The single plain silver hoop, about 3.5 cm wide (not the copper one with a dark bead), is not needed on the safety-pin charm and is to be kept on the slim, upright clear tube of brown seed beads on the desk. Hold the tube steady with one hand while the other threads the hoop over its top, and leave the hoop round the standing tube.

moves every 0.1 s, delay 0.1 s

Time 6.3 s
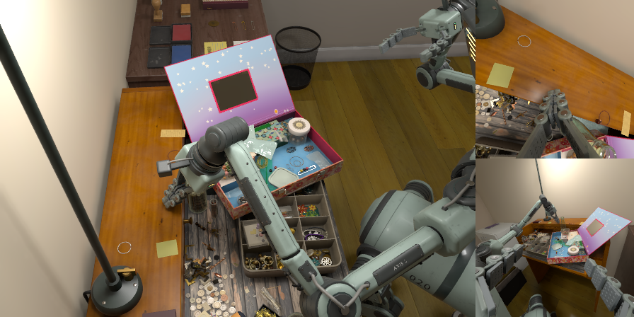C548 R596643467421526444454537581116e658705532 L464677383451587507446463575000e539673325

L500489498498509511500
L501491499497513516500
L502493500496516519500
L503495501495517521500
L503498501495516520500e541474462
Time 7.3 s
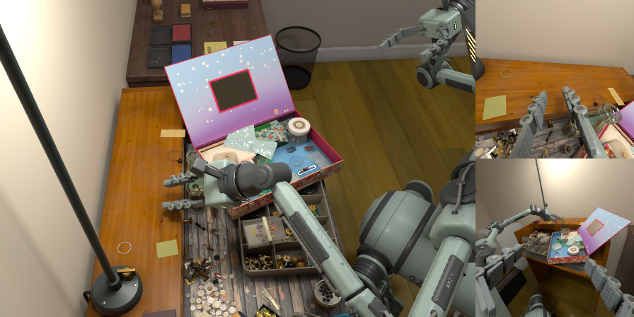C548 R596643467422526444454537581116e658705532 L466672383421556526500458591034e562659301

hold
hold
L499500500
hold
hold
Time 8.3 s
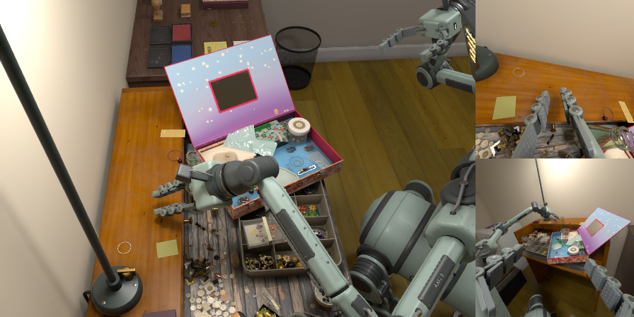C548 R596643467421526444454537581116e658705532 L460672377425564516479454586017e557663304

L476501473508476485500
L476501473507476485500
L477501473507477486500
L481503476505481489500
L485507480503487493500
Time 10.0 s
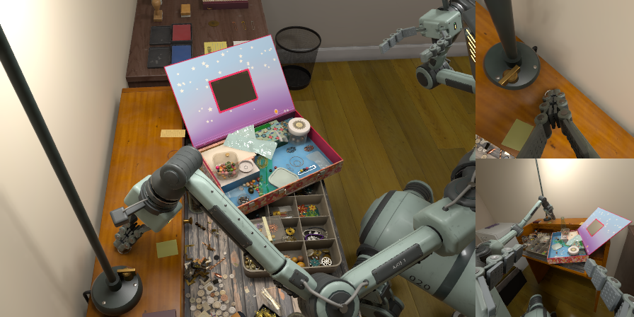C548 R596643467421526444454537581116e658705532 L444677358447584494427458554000e538673326

L506505515500505499500
L507505516501507499500
L508505517501508499500
L509505518501510499500
L510505519500512499500
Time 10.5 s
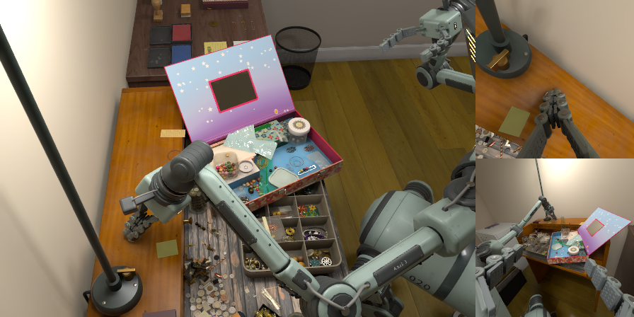C548 R596643467421526444454537581116e658705532 L448677365446584500433457561000e539673325

L511505518500512500500
L512505518501512499500
L512505518501511499500
L513505518500511499500
L514505516500510499500
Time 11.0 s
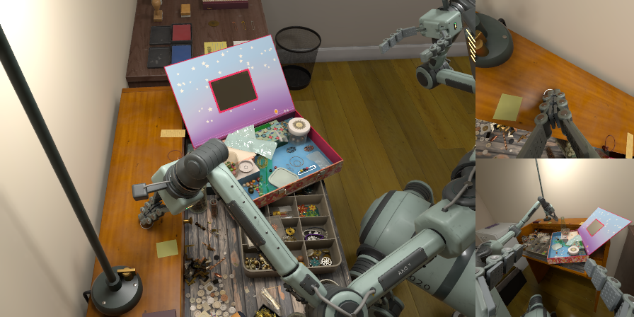C548 R596643467421526444454537581116e658705532 L454677374446584511447456573000e541673322

L514505515500509498500
L513505514500507498500
L512504512500506499500
L512505511501505499500
L511505510501504498500
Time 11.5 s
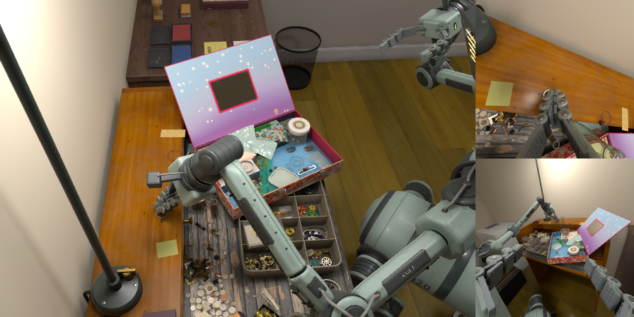C548 R596643467421526444454537581116e658705532 L461677380448583518458457580000e543673319

L508505508500503498500
L506504507
L503501504500502499500
L500498502500502500534
L499493500499504504500
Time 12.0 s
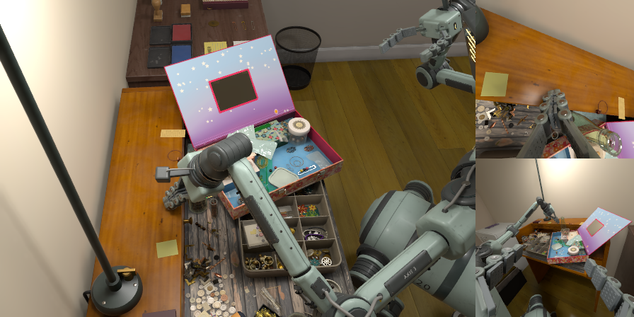C548 R596643467421526444454537581116e658705532 L464677383449584520461457581000e544673318

L499488499498507509500
L501489499498510515500
L502493500497513520500
L503496500496514522500
L503498500496514521500
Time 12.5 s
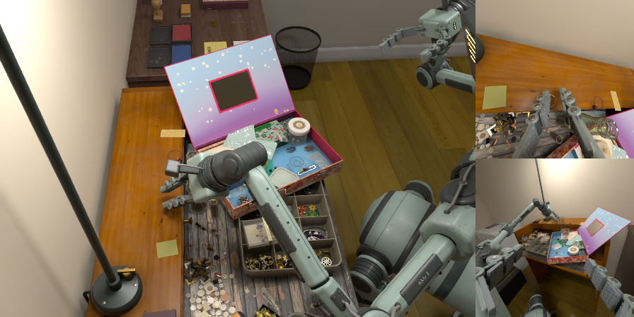C548 R596643467422526444454537581116e658705532 L464673383436572526483454587027e552667308

L503499500497511516500
L503500500499508510500
L501501500500505505500
L500501499500502502500
hold
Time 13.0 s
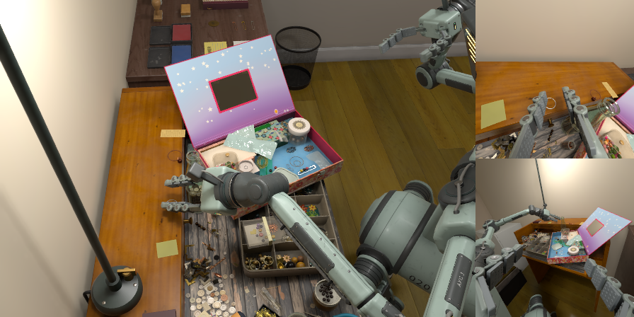C548 R596643467422526444454537581116e658705532 L466672383425555536511457589034e567653298

L500500500
hold
hold
hold
L500501500499505503500e505500497
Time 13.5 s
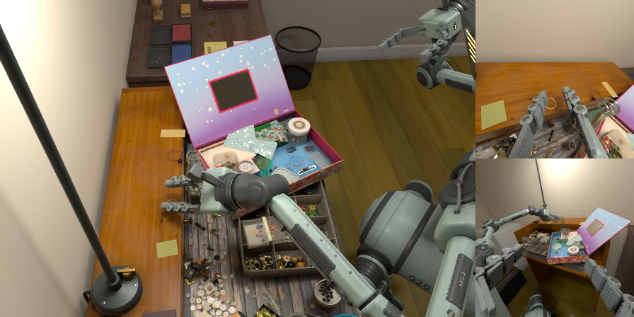C548 R596643467421526444454537581116e658705532 L466672383425555536511457589034e568653298

L501501499499511507500
L503501498499517512500
L504502498499520515500
L502502497500519515500
L500502496500516514500e509517493
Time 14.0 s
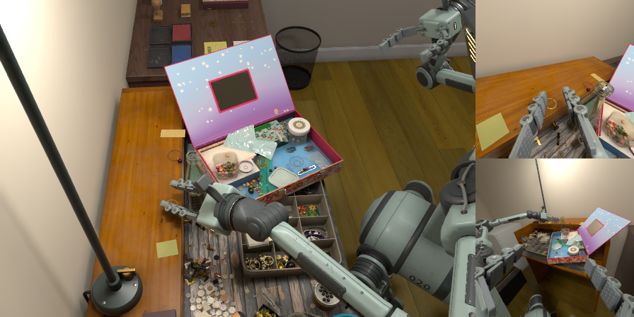C548 R596643467421526444454537581116e658705532 L467673382428541555542463583034e576649294

L500502497500514514500e505529493
L501503499500512516500
L501505499499510517500
L500506499499508518500
L499507500499505519500e502534500
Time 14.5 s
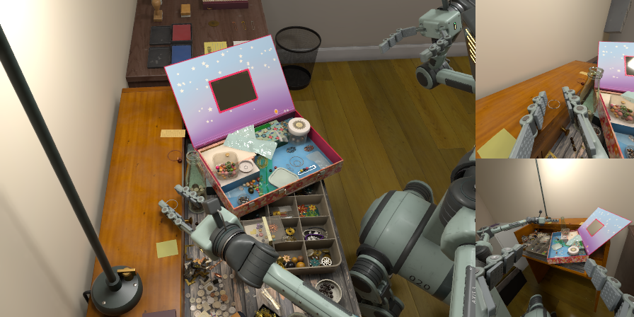C548 R596643467422526444454537581116e658705532 L467675380433520572569480570034e579663291

L499508501498502519500e502531501
L499509501498501515500e502529502
L498509502499501509500
L498507502499501504500
L499506501499500501485
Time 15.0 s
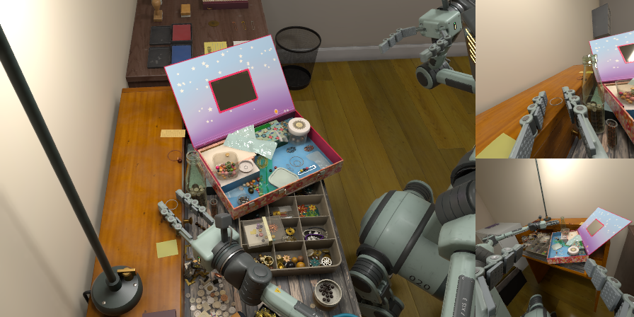C548 R596643467421526444454537581116e658705532 L466679381433503574574499567034e580680292

hold
hold
hold
hold
hold
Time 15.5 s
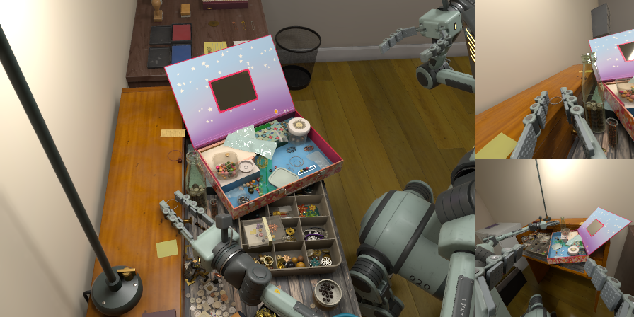C548 R596643467421526444454537581116e658705532 L466680381433503574574500567026e580681292

L500503499500500500491
hold
L499503499499500499500
hold
hold
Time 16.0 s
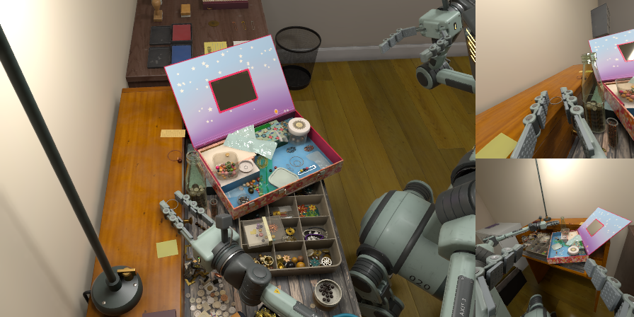C548 R596643467421526444454537581116e658705532 L466679381433503574574500567026e580681292

L500499500
L500494500
L500490500
L500490500
L500494500
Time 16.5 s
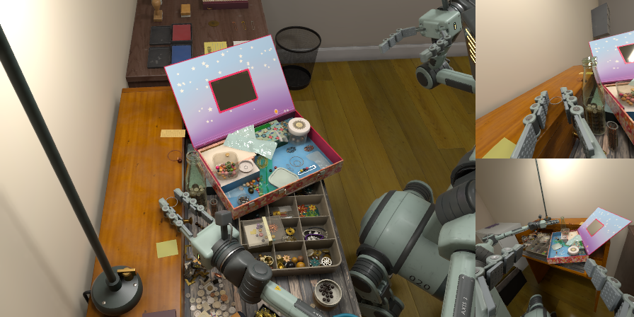C548 R596643467421526444454537581116e658705532 L466677381433504574574500567026e580679292

hold
hold
R495500496500500500460 L501494499504500497500
R488501491501500501460 L503487498508500492500
R479501483502500501460 L506478497513499486500
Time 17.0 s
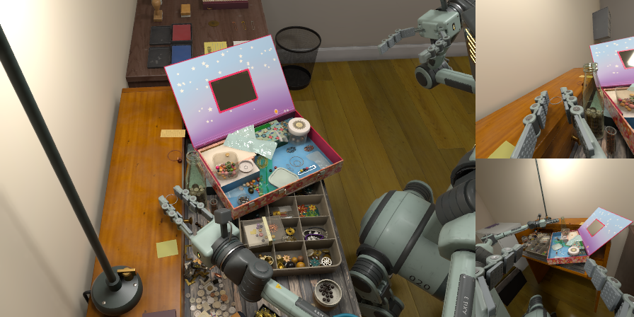C548 R594643465422526444454537581116e657705532 L466674381433503574574495567026e580678291

R471501477502499501500 L508472498517499481500
R464501473502499502500e467494489 L509473498521499477500
R461502470502500503500e464495485 L510478498523499474500
R460502469502500503500e465494483 L511485500523499472500
R461502469502500503500e468494483 L511492502523500471500
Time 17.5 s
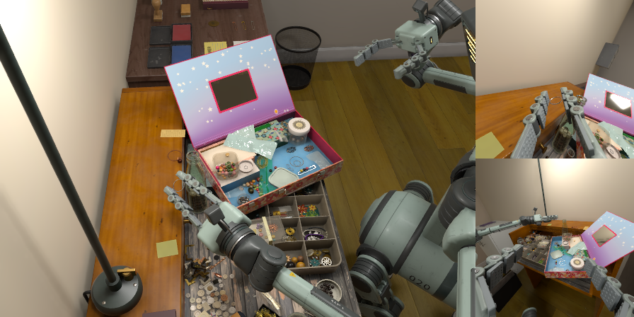C548 R576644452422526444452532582116e642701528 L471661380433505574559443558026e584664289

R460502470502500502500e468494481 L510496502523500471500
R460502469502499502460 L510497502523500471500
R460501469503499503460 L510497502523500471500
R460501470503500503460 L511497502522500471500
R460502469502500502460 L511498502522500471500
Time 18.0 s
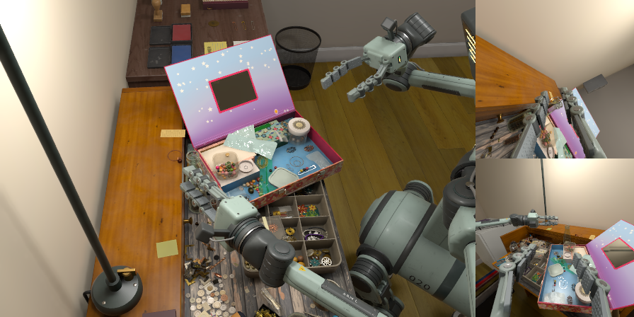C548 R553645435421526444450525583076e624697518 L477659381437510577513404524026e587653289

R461502470502500502500 L510497502522499471500
R460502469502500503500 L510497502522500471500
R460502469502499503500 L511497501522500471500
R460502470502499502500 L511497502523500471500
R460502470503500502500 L510497502522500471500
